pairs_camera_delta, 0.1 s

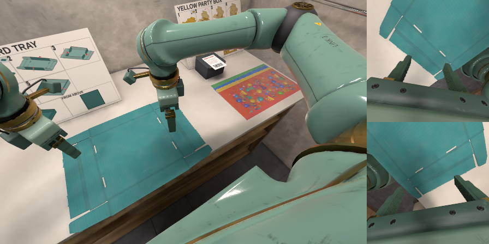R -44 -29 460, 1 59 81, -20 -79 58, 110. L -311 64 384, 0 58 81, 88 39 -27, 70. Base. Head -31 54. Camera 1290, 0 -59 -81

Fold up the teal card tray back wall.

R: position x=-1 y=+0 z=-1 rotation rx=+0.1 ry=+0.1 rz=-0.1 | L: position x=-1 y=+1 z=+0 rotation rx=+0.1 ry=+0.1 rz=+0.0 | base forward=+8 left=-13 turn_left=-0.8
